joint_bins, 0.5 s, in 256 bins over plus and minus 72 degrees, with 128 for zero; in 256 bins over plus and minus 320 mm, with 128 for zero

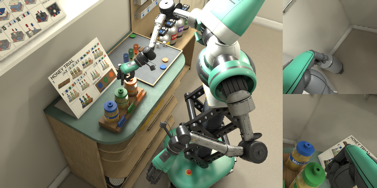R joints 89 51 -105 121 16 -48 86, 507 -57 997, 34 19 -92, 87 30 38, 0, tips 21 44 81, 17 48 125, 7 43 74, -10 40 66, -23 38 59. L joints -24 41 34 133 29 -86 38, 351 455 970, -1 1 -100, -82 -57 0, 96, tips 15 12 123, 21 -106 124, 4 -106 125, -12 -107 122, -28 -104 102. Torso joints 321. Base. Camera 448 1001 2083, -3 -67 -74, -100 5 -1

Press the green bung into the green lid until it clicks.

122 119 126 118 119 131 134 0 128 128 128 128 128 128 128 128 128 128 128 128 128 128 128 128 128 128 127 128 128 128 255 128 128 128 128 128 128 128 128 128 128 128 128 128 128 128 128 128 128 128
